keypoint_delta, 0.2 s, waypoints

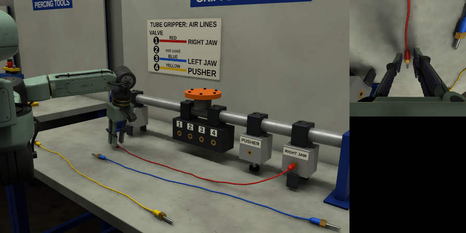R -217 407 1199, -17 97 19, -73 0 -68, 25. Base. Camera 1263, 0 26 97, 100 0 0

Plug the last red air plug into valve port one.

R499513502500500500501500499 B500500500
